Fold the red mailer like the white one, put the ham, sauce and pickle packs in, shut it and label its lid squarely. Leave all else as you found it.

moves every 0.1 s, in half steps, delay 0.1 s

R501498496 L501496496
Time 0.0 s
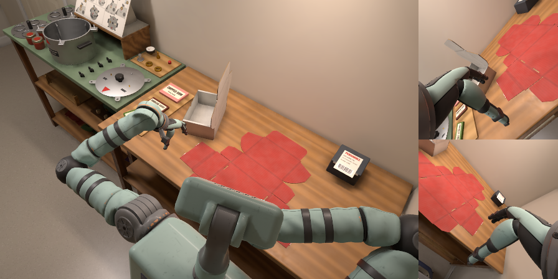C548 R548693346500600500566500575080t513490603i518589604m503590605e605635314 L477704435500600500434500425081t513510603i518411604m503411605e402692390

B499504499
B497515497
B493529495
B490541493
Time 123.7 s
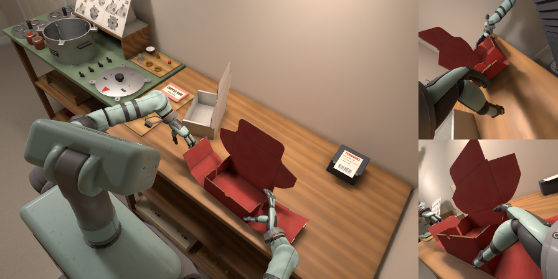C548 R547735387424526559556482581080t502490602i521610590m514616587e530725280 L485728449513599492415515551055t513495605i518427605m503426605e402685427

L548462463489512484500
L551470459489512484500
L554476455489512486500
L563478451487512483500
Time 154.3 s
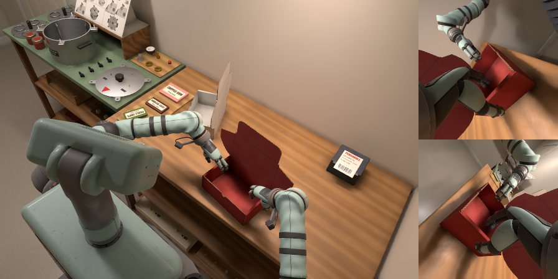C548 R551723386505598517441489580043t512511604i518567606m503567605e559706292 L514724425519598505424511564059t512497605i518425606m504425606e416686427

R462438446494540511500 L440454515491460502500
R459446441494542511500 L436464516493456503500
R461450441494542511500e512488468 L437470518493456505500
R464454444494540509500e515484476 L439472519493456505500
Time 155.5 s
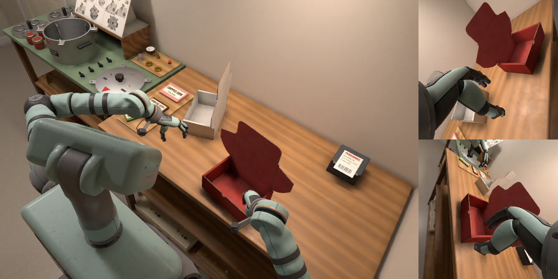C548 R536702364499600509494491599043t512511604i518567606m503567605e566699281 L473702438507600502405508470060t512497605i518425606m504424606e374657423

L479488504498484502500
hold
hold
hold
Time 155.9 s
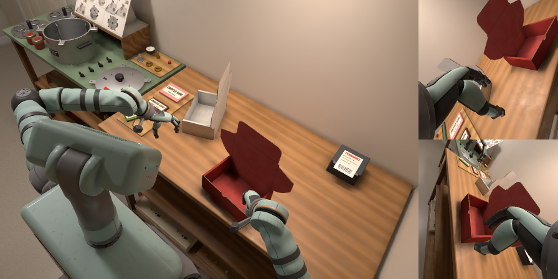C548 R536702364499600509494491599043t512511604i518567606m503567605e566699281 L469700439506600501408506460060t512497605i518425606m504424606e372654421

hold
R499496496
R499496494
hold
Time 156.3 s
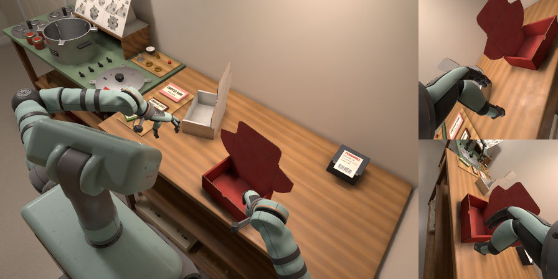C548 R536702364499600509494491599043t512511604i518567606m503567605e566699281 L469700439506600501408506461060t512497605i518425606m504424606e372654421

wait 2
Lt500501500i500498500
Lt500509499i500488497m500494498
Lt499521495i500476492m499483496
Lt500528489i500471487m500474491
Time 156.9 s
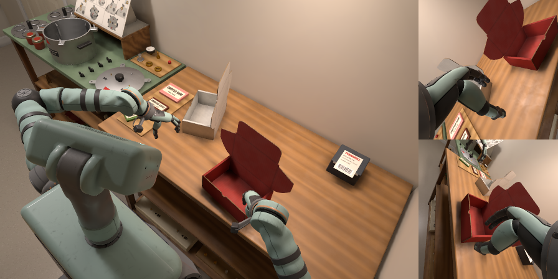C548 R537702364499600508494491599043t512511604i518567606m503567605e566699281 L469700439506600501408506461070t512502604i518418604m504421605e372654421

Lt499524487i500477487m500474489
Lt500514489
Lt501506494m500489493
Lt501503496m500495496
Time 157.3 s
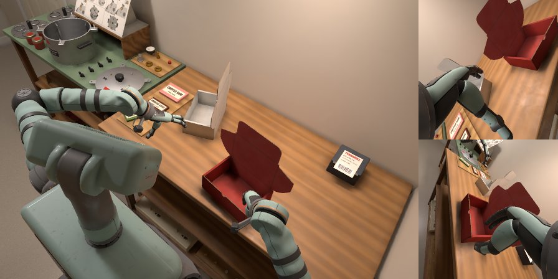C548 R537702364499600508494491599043t512511604i518567606m503567605e566699281 L469700439506600501408506461081t512530591i518391590m504392593e372654421

hold
B502503500
B506511500
B512523500
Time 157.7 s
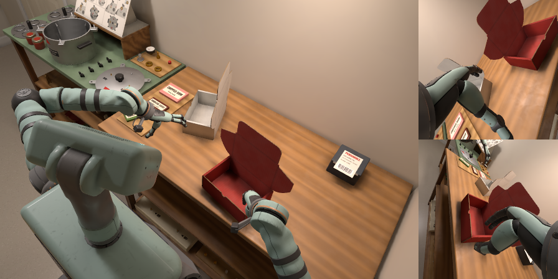C548 R536702364498600509494491599043t512511604i518567606m503567605e566699281 L469700439506600501408506461081t513531589i518390590m504390591e372654422

R495498507498502500500 B518535500
B522544500
R493498513498500500500 B526549500
B528552500
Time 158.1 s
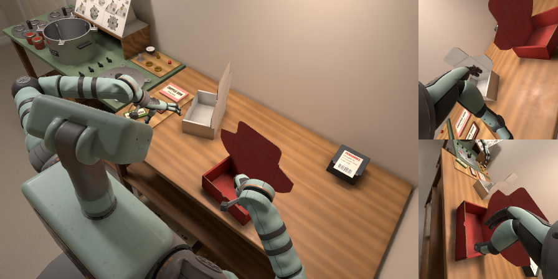C548 R529702381498600508494492599043t512511604i518567606m503567605e560699297 L462700457506600501408506461081t513531589i518390590m504389591e366654437

B527552500
B525548500
B522542500
B517533500
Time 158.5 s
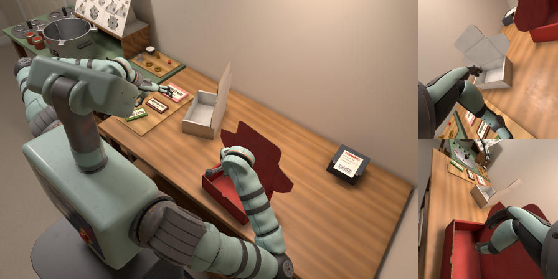C548 R520702406498600508494492600043t512511604i518567606m503567605e551699320 L452701482506600501408506461081t513531589i518390590m504389591e356654461

B511522500
B505510500
hold
hold
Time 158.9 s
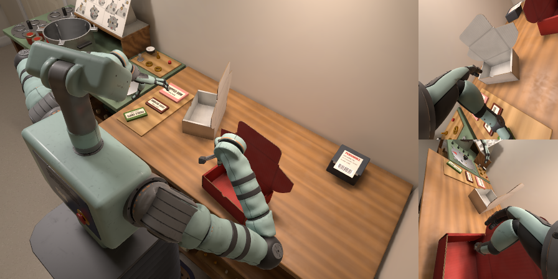C548 R516702415499600508494492600043t512511604i518567606m503567605e546699330 L449701490506600501408506461081t513531589i518390590m504389591e352654472

hold
L497500504500500500500
hold
L497500506
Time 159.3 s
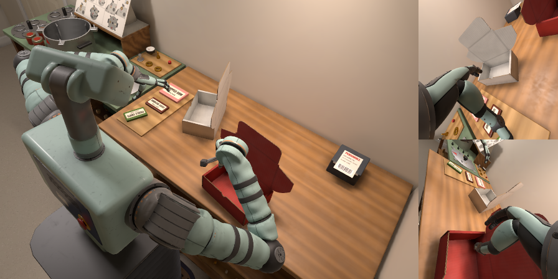C548 R517702413498600508494492599043t512511604i518567606m503567605e546699331 L450700488506600501408506461081t513531589i518390590m504389591e352654471

R498496498
hold
hold
R512498478 L507504516500494500500t500498502i500502502m500502502
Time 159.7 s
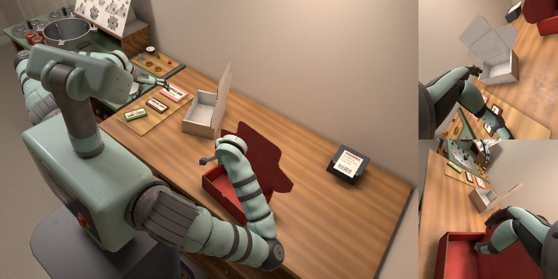C548 R516702413498600508494492600043t512511604i518567606m503567605e546699331 L449700489506600501408506461081t513531589i518390590m504389591e352654471

R526498462 L514512542500488500500t500495505i500505504m500505504
R539498446e494494427 L521518559500484500500i500505504m500505504
R550498430e487494410 L526524574502478502500m500504503
R557498419e479490400 L529526583502474502500m500501500
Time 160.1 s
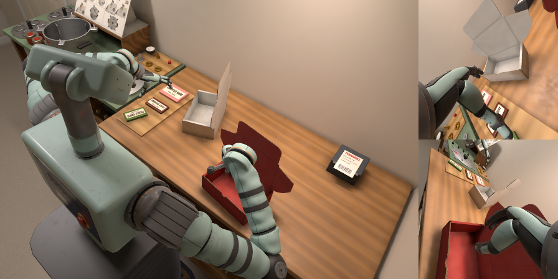C548 R525702402498600508494492599043t512511604i518567606m503567605e545697315 L454705502505600501414505450081t513527593i518395594m504394595e359662475

R559498416e471488399 L529528589502474500500t500493504i500507503m500504501
R560498414500500498500e462488405 L531528592502474500500t500499501i500500501m500500501
R560500414e456492414 L531530594502472500500t500495503i500505503m500503502
R560498414e453494428 L529534593502474500500t500503498i500497498m500499500
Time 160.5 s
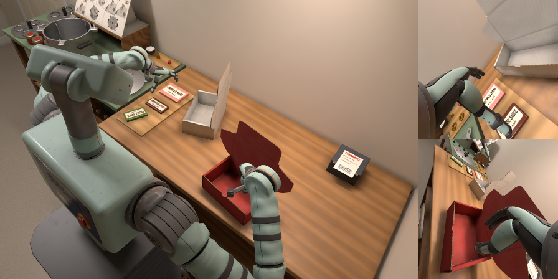C548 R537702386499600509494491599043t512511604i518567606m503567605e539696298 L460711520504600501424504435081t513523596i518398596m504396596e369669479

R562498414e455494438 L527538591504476501500i500498499
R562500414e457494449 L520548585504480501500t500503498
R560500414e461494458 L512554576502486500500
R555498419e470492466 L503552560
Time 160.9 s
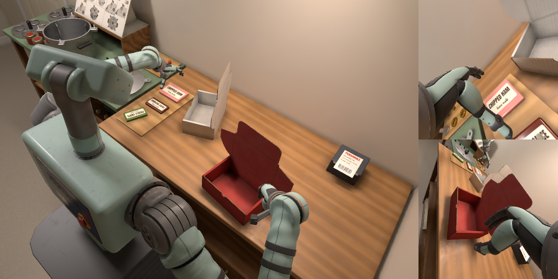C548 R551702367499600509494491599043t512511604i518567606m503567605e529695283 L465721540503600502435503424081t513525594i518396595m504396596e385676481

R549498428e480492476 L498548542
R540498443498502498500 L498526522
R528498459 L497506506
R512498478
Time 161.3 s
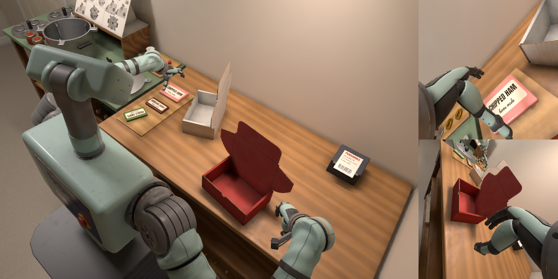C548 R562702352499600509495491599043t512511604i518567606m503567605e523693277 L465730548503600502436503423081t513526594i518396595m504396596e394679481

R502498492 L496498499502500500500
L498498500
hold
hold
hold
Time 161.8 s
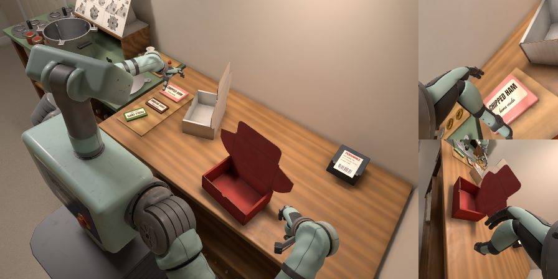C548 R562702351500600509495491599043t512511604i518567606m503567605e523692276 L465730548502600503436504423081t513526594i518396595m504396596e394679481

R498498500 L496496499
R498498502
L498496500
hold
L498496500
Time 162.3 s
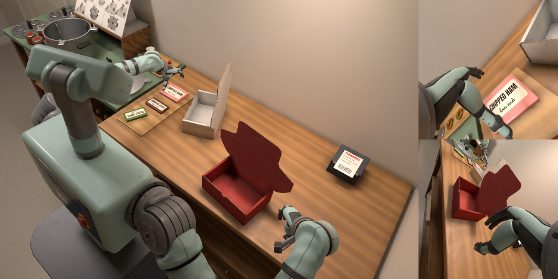C548 R562702352500600509495491599043t512511604i518567606m503567605e523692277 L465730548502600503436504423081t513526594i518396595m504396596e394679481

hold
L498502500t500496503i500507504m500504503
L500514502
L500526502i500506504m500504504
L500536502t500497502i500504503m500504503
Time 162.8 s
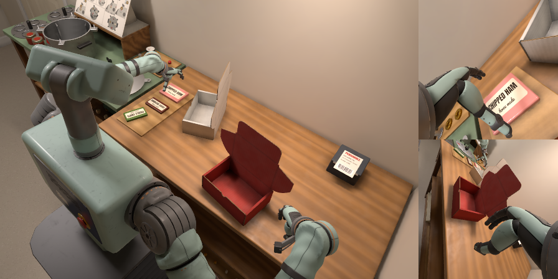C548 R562702352500600509495491599043t512511604i518567606m503567605e523692277 L465733549502600503436504423081t513522597i518402599m504399599e395681480

L498542502i500504502m500505503
L498542500t500498501i500506503m500506503
L498534498t500497502i500505503m500505503
L498522498t500497502m500505503
